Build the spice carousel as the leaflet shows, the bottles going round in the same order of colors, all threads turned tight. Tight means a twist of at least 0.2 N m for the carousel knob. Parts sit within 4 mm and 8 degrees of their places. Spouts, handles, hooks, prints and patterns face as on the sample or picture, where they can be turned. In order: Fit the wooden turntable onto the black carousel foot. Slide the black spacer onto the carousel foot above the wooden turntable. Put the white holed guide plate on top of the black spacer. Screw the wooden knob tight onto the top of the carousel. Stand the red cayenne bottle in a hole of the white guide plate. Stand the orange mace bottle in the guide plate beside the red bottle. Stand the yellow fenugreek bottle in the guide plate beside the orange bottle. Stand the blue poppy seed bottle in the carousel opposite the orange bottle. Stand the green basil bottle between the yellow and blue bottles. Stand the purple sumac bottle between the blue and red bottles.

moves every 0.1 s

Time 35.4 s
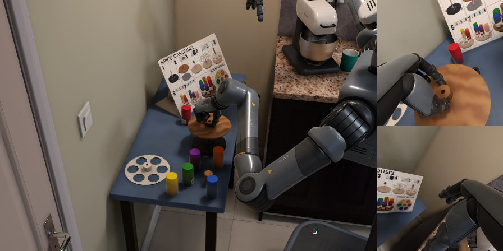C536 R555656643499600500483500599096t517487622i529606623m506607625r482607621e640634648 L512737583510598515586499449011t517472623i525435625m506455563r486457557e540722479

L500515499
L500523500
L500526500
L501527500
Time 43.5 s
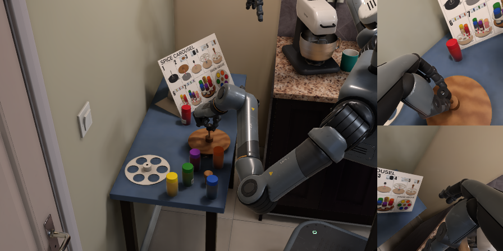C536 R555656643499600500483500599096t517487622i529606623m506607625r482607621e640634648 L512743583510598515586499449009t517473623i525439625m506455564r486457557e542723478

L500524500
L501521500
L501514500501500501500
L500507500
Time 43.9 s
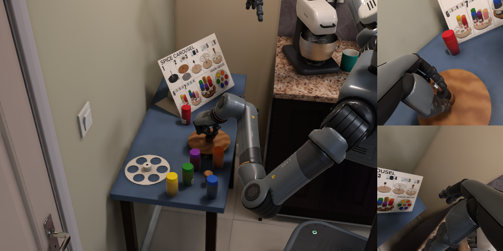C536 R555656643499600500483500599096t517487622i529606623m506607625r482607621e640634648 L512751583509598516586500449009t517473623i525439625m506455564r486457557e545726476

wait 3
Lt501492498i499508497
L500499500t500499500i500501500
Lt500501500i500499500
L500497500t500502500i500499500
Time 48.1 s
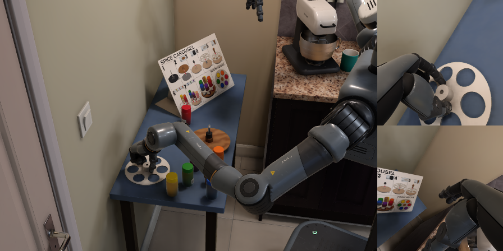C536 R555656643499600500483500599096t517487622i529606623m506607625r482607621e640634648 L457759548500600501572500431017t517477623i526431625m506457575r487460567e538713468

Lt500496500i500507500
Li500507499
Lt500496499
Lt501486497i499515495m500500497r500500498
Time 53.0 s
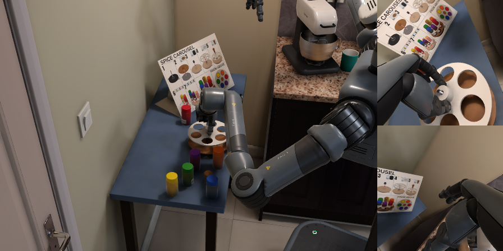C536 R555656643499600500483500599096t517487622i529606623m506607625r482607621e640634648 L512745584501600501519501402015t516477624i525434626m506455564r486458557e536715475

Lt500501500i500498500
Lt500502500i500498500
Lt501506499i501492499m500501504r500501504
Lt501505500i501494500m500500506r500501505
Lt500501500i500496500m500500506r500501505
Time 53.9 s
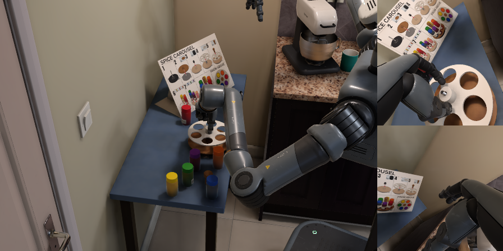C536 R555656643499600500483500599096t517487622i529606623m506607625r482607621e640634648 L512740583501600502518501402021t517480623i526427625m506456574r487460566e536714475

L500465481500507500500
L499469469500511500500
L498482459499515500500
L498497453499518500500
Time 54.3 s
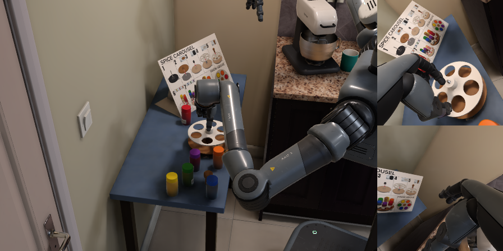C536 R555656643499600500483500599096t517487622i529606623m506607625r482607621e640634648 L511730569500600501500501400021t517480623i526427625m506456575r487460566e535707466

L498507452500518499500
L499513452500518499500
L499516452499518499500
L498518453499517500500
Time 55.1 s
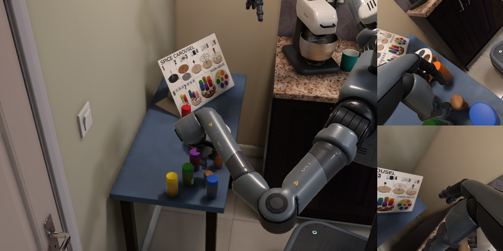C536 R555656643499600500483500599096t517487622i529606623m506607625r482607621e640634648 L509742533500600501456501410021t517480623i526427625m506456575r487460566e548703444

hold
hold
hold
L500506500500500499500t500503500i500497500
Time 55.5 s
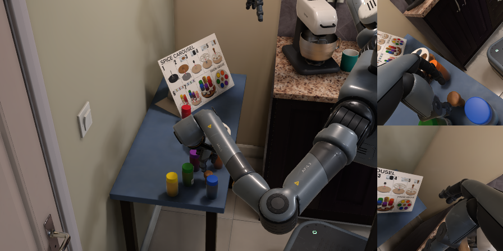C536 R555656643499600500483500599096t517487622i529606623m506607625r482607621e640634648 L509743532500600501455501411021t517480623i526427625m506456575r487460566e548703443

L500513500
L500518500t500503500
L500519500
L500516500
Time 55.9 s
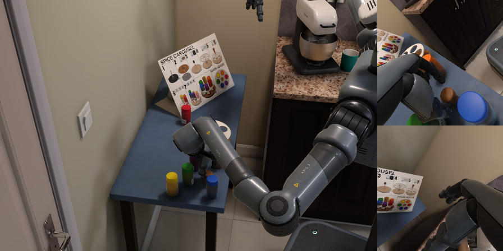C536 R555656643499600500483500599096t517487622i529606623m506607625r482607621e640634648 L509749532501600501455501411026t517483623i526425625m506456575r487460566e549706444

L501511500
L501506500
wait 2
L500499500
hold
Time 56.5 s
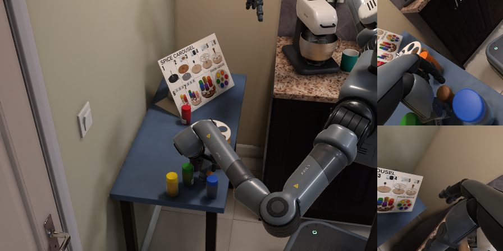C536 R555656643499600500483500599096t517487622i529606623m506607625r482607621e640634648 L509753532501600501455501411026t517483623i526425625m506456575r487460566e550707444

hold
Lt500494500i499507499
hold
hold
Lt500496500i500504500
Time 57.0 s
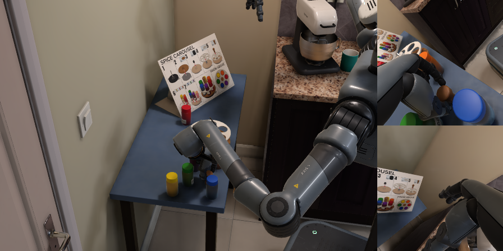C536 R555656643499600500483500599096t517487622i529606623m506607625r482607621e640634648 L509753532501600501455501411018t517478623i526431625m506456575r487460566e550707444

Lt500496500
Li500503500
hold
Lt501488497i499512496m500500498r500500498
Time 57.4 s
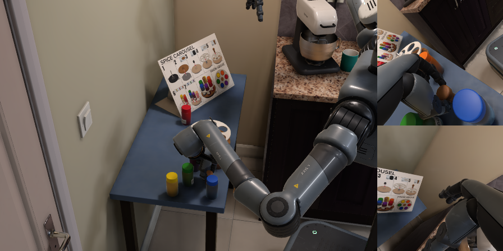C536 R555656643499600500483500599096t517487622i529606623m506607625r482607621e640634648 L509752532501600501455501411014t516476624i525433625m506456575r487460566e550707444

Lt502478493i498521492m500500497r500500497
Lt503475492i498523491m500500497r500500497
L500495500i498524491m500500497r500500497
L500485501500499500500m500500497r500500497
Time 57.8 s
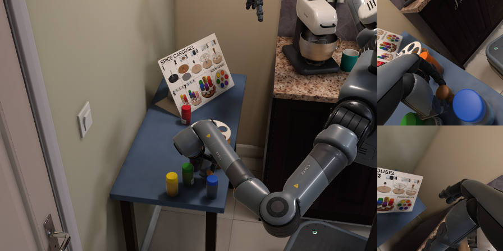C536 R555656643499600500483500599096t517487622i529606623m506607625r482607621e640634648 L509752532501600501455501411011t514473623i525435624m506456571r487460563e550707444

L500474505500495500500t506476492m500500497r500500497
L500466510500490500500t507476492m500500497r500500497
L501464516500483500500
L501469522500477500500m500500497r500499498e496488498
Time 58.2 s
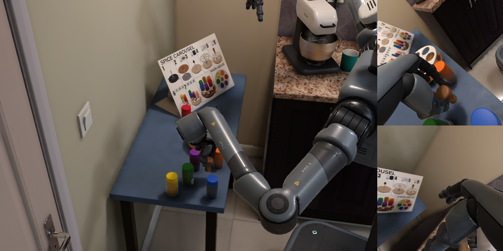C536 R555656643499600500483500599096t517487622i529606623m506607625r482607621e640634648 L509739537501600501469501405011t514473623i525435624m506456568r487460559e548703443

L500475526500473500500
L501481527500471500500m500500497r500499498
L501486528500470500500
L501490530501469500500
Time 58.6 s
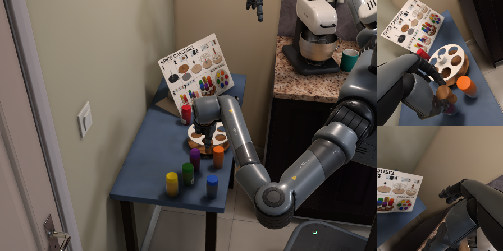C536 R555656643499600500483500599096t517487622i529606623m506607625r482607621e640634648 L510730548501600500510500400011t515473623i525435624m506456564r487458557e545700445

L501492530501468500500t507476492m500499499r500499499
L502492530501469500500
L502492530500469501500
L502493530500468501500
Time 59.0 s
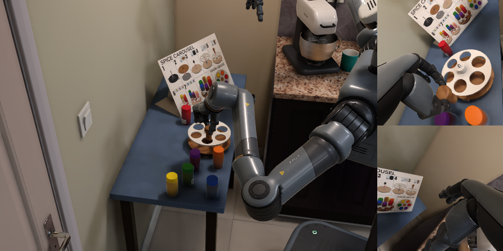C536 R555656643499600500483500599096t517487622i529606623m506607625r482607621e640634648 L511726561501600500553500415011t515473623i525435624m506455563r486458556e539703455

L502493530501468500500
L502493530501468500500
L502494530500469500500
L502495529500470500500
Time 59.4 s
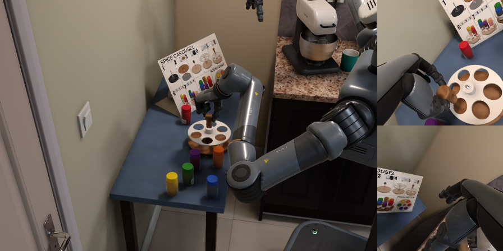C536 R555656643499600500483500599096t517487622i529606623m506607625r482607621e640634648 L511724574502600501586499449012t516473623i525435624m506455563r486458556e532707476

L502497525500474500500
L502499519500481501500
L501501510500489501500
L500501503500495500500
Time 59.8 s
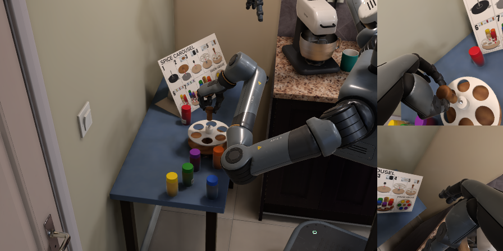C536 R555656644499600500483500599096t517487622i529606623m506607625r482607621e640634648 L512723583501600500597499476012t516473623i525435624m506455563r486458556e530708492

hold
L500500500
hold
L501503500
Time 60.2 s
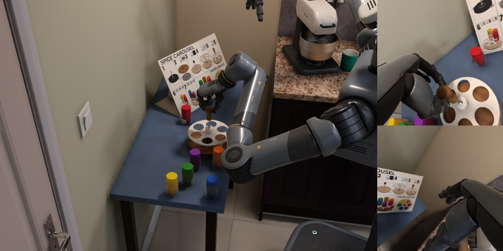C536 R555656643499600500483500599096t517487622i529606623m506607625r482607621e640634648 L512723583501600500597499478012t516473623i525435624m506455563r486458556e530708493

L501508500
L500513500501501500500
L500515500
L500513499500500500500
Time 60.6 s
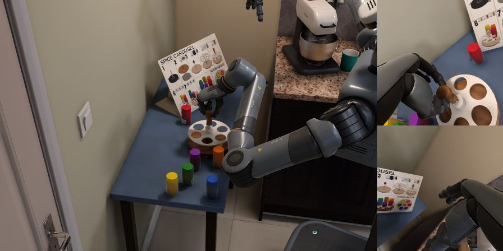C536 R555656643499600500483500599096t517487622i529606623m506607625r482607621e640634648 L512728583501600501597499477012t516473623i525435624m506455563r486458556e531710491

L500510500
L500506500
hold
hold
hold
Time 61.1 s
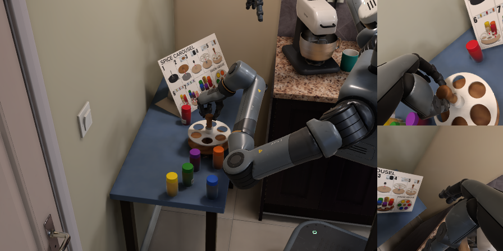C536 R555656643499600500483500599096t517487622i529606623m506607625r482607621e640634648 L512731583501600501597499477012t516473623i525435624m506455563r486458556e532711490

L500502500t507476492i498524490
L500504500
hold
L500501500
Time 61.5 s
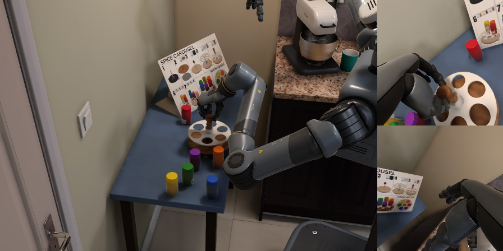C536 R555656643499600500483500599096t517487622i529606623m506607625r482607621e640634648 L512732583501600501597499477012t516473623i525435624m506455563r486458556e532711490

hold
hold
L499501501500516500500
L499501501500534500500
L499501501500545500500
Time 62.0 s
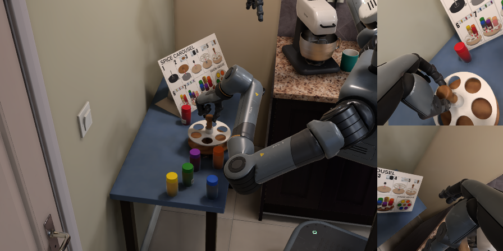C536 R555656643499600500483500599096t517487622i529606623m506607625r482607621e640634648 L512732583501600501589500454012t517474623i525435624m506455563r486458556e532710484

L499501501500549499500
L499501502500550499500
L499502502500550500500
L500501502501549500500
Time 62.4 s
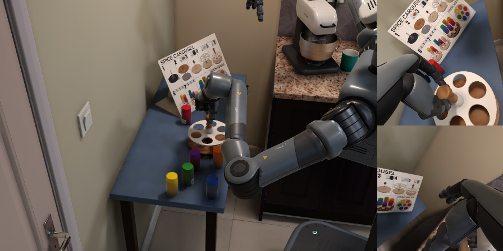C536 R555656643499600500483500599096t517487622i529606623m506607625r482607621e640634648 L512732584501600500527500404012t517474623i525435624m506455563r486458556e531704474

L500501502501548499500
L500501502500548499500
L501501502500548500500
L501501502500550500500
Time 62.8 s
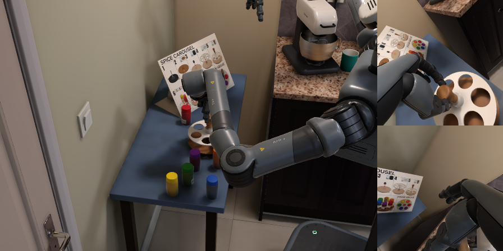C536 R555656643499600500483500599096t517487622i529606623m506607625r482607621e640634648 L512732585501600501458501409012t518474623i525435624m506455563r486458556e528699480

L501501501500551499500
L502501501499553499500
L502501501499554500500
L503501501500553500500e500483550
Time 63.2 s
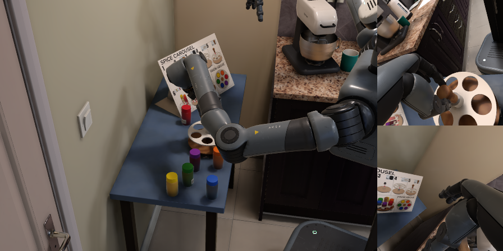C536 R555656643499600500483500599096t517487622i529606623m506607625r482607621e640634648 L513732585502600501406502465012t518474623i525435624m506455563r486458556e526695500

L503501500500551500500e500472544
L503501500499548500500e501463540
L502501499499540501500e502464531
L501501499499523501500
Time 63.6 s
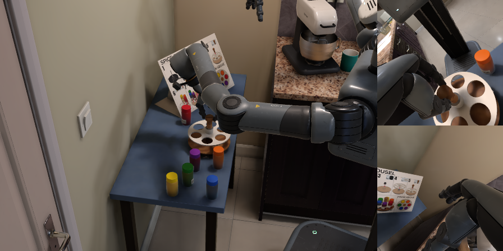C536 R555656643499600500483500599096t517487622i529606623m506607625r482607621e640634648 L513732585501600501404501528012t518474623i525435624m506455563r486458556e526681516

L501501499499508500500
hold
Lt503475492
Lt503481495i499518494
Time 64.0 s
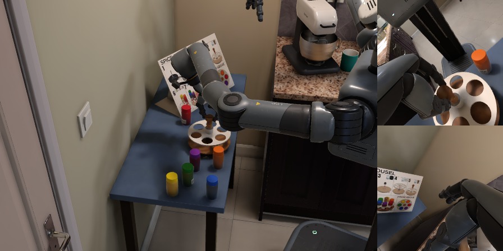C536 R555656643499600500483500599096t517487622i529606623m506607625r482607621e640634648 L513732585501600500405501530012t517474623i525435624m506455563r486458556e527680517

Lt501493499i499506499e500496499
L501500500t501501500i500499500
Lt501501500i500499500e499493502
L500498500t501501500i500498500
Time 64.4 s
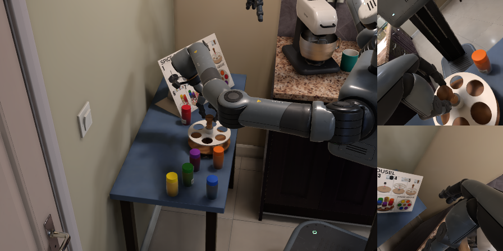C536 R555657643500600500483500599096t517487622i529606623m506607625r482607621e640634648 L513732585501600500405501530016t517477624i525434625m506455563r486458556e526678517

L500489501500500501500t500501500i500498500e499485499
L500482503501499502500t500505500i500495500m500500502r500501502e499479500
L498479510502494506500t500504500m500501506r500501505e500480501
L496483517503490510500i501496500m500502507r500501505
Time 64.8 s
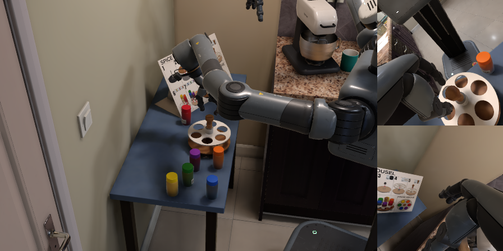C536 R555656643499600500483500599096t517487622i529606623m506607625r482607621e640634648 L513725588495600502403495525021t517480624i526429625m506456567r487459560e526671517

L494496522503487514500m500501507r500501506
L494513524503486515500t499500500m500500505r500501505
L495528521502488513500m500499504r500501504
L496535516502491510500r500500503
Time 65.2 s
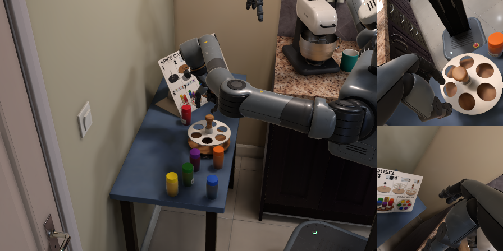C536 R555656643499600500483500599096t517487622i529606623m506607625r482607621e640635648 L510732597475597502403475507022t517481624i526427625m506456574r487460565e527671520

L498534510501495506500
L499527504
L500515501
hold
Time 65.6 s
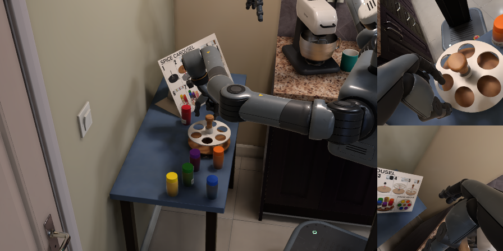C536 R555656643499600500483500599096t517487622i529606623m506607625r482607621e640635648 L509741599472596502404472504022t517481624i526427625m506456575r487460567e528676521

hold
hold
hold
L500506500
L500512500
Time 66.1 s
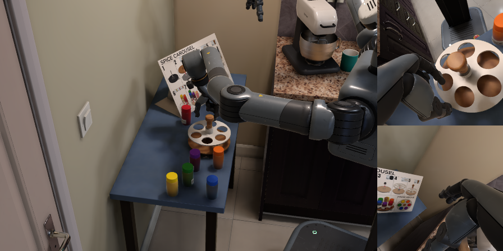C536 R555656643499600500483500599096t517487622i529606623m506607625r482607621e640635648 L509742599472596502404472504022t517481624i526427625m506456575r487460567e528676521

L498513500
L497510500
L496506500
L494502501
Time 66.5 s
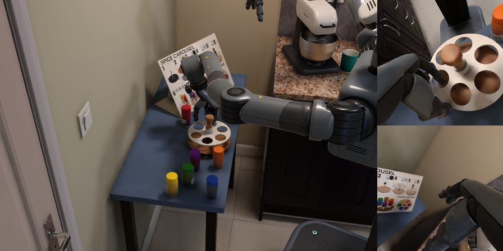C536 R555656643499600500483500599096t517487622i529606623m506607625r482607621e640635648 L507747599472596502404472504022t517481624i526427625m506456575r487460567e529679523

L494500501
L495500500
hold
hold
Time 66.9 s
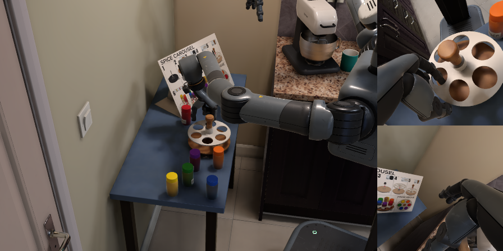C536 R555656643499600500483500599096t517487622i529606623m506607625r482607621e640635648 L506747599472596502404472504022t517481624i526427625m506456575r487460567e529679524

hold
L499500500
hold
hold
hold
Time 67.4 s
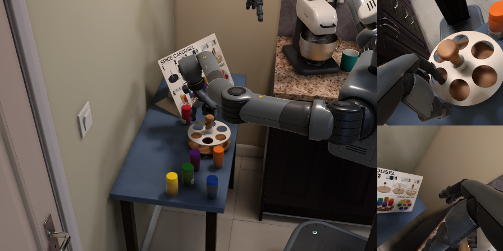C536 R555656643499600500483500599096t517487622i529606623m506607625r482607621e640635648 L506747599472596502404472504022t517481624i526427625m506456575r487460567e529679524

L503498500
L505495501
L504490501
L502486500
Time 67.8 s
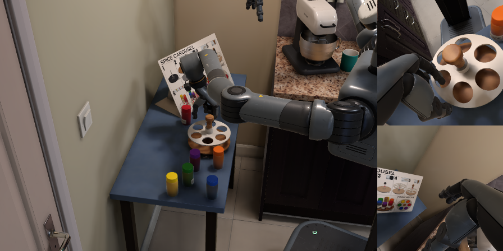C536 R555656643499600500483500599096t517487622i529606623m506607625r482607621e640635648 L507744600472596502404471504022t517481624i526427625m506456575r487460567e529678523

L501490499
L500496499
hold
hold
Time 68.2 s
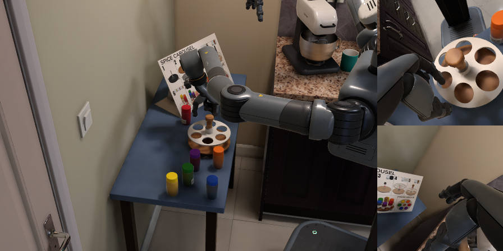C536 R555656643499600500483500599096t517487622i529606623m506607625r482607621e640635648 L507742599472596502404472504022t517481624i526427625m506456575r487460567e528677523

L500492500500494500500
L500483499500488499500
L501480497501478498500
L501482496501469497500e492490479
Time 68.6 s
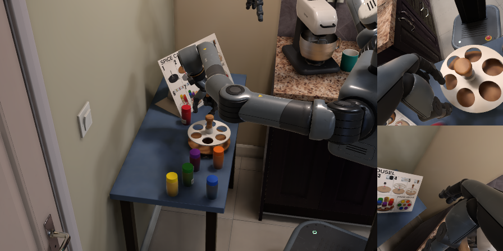C536 R555656643499600500483500599096t517487622i529606623m506607625r482607621e640635648 L507736599474596496406474480022t517481624i526427625m506456575r487460567e527675519

L500486495501464497500e492491475
L500489494502462497500e491492471
L500492493503461496500
L500492493503461496500
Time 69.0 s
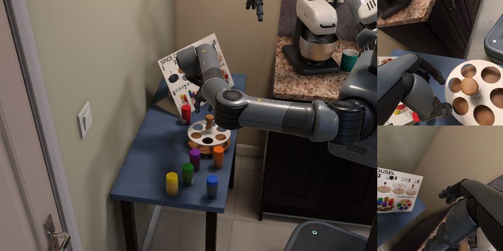C536 R555656643499600500483500599096t517487622i529606623m506607625r482607621e640634648 L507731596485598486431480431022t517481624i526427625m506456575r487460567e523671507

L501493493503461497500
L501493492503461498500e498488467
L501493492504461498500
L501493492504461499500
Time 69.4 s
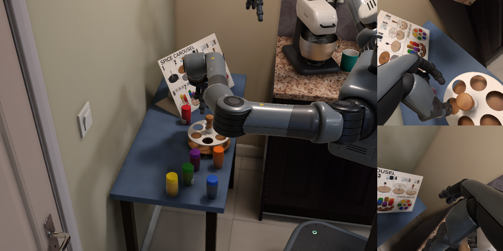C536 R555656643499600500483500599096t517487622i529606623m506607625r482607621e640634648 L508728593497599486480485403022t517481624i526427625m506456575r487460567e522667492

L502493491504461499500
L502492491504461500500
L503493491504461501500
L503494491504461501500
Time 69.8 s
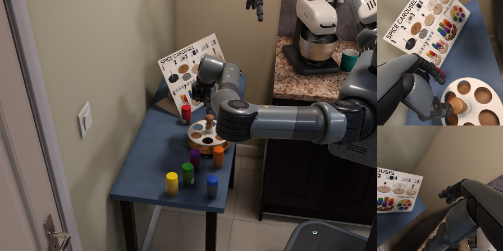C536 R555656643499600500483500599096t517487622i529606623m506607625r482607621e640634648 L510724589504600491536490407022t517481624i526427625m506456575r487460567e524663481

L503494491504461501500e503494492
L503495492503461502500
L504497492502461503500
L504502492502461503500
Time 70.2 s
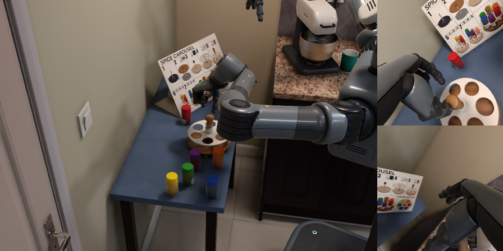C536 R555656643499600500483500599096t517487622i529606623m506607625r482607621e640635648 L511723585505600497581495442022t517481624i526427625m506456575r487460567e524661480

L504511493502464503500
L504519494501469503500
L502522496500480502500
L501520498500491501500
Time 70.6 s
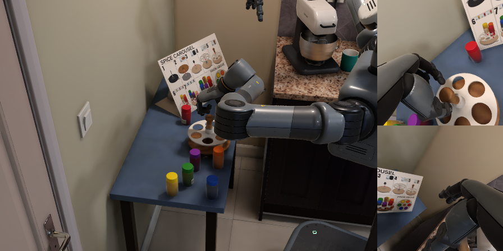C536 R555656643499600500483500599096t517487622i529606623m506607625r482607621e640635648 L512731583502600500597498476022t517481624i526427625m506456575r487460567e523666487

L501512499500497500500e499503504
L500504500
hold
hold
